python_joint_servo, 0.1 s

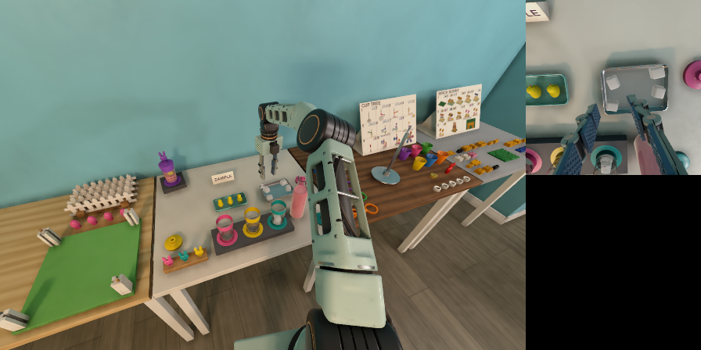R joints 14 62 31 55 -28 70 -12, 688 -9 138, -1 0 -100, 40 -92 -1, 46. Torso joints 376. Base. Camera 3 122 739, 74 -12 -66, -16 -99 0
arm.servo_j([0.248, 1.085, 0.532, 0.952, -0.492, 1.223, -0.202])
arm.gripper.move(0.046)
torso.move(0.376)
base.move(0.000, 0.000, 0.000)

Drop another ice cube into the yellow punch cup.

arm.servo_j([0.238, 1.161, 0.527, 0.929, -0.526, 1.159, -0.302])
